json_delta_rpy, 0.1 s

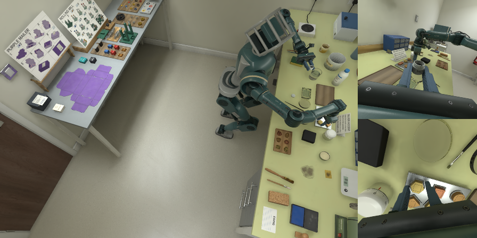R 548 -232 831, 1 0 -100, -50 87 -1, 37. L 401 85 975, 43 -90 -6, -90 -43 0, 24. Base. Camera -57 -1132 2184, -22 42 -88, 94 32 -8

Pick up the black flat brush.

{"right": {"grip": 0.39}, "left": {"grip": 0.00}}
